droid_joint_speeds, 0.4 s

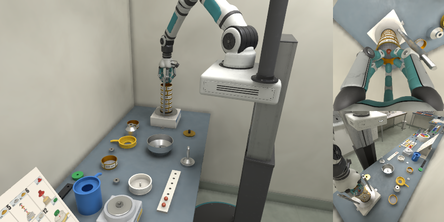R joints 36 46 94 0 40 -45, 524 -336 306, 0 0 -100, 99 15 0, 26, tips 0 -21 147, 20 -6 147, 13 17 146, -12 17 147, -20 -7 147. Torso joints 918. Base. Camera -40 1046 749, 34 -85 -41, -92 -38 1

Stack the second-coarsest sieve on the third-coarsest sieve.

[0.17, -0.17, 0.34, 0.00, -0.17, -0.17, 0.69, 0.000, -0.035, 0.000, 0.033, -0.011, 0.000, 0.018, 0.026, -0.001, -0.019, 0.027, 0.000, -0.032, -0.010, 0.000, 0.000, 0.000, 0.000, 0.000]
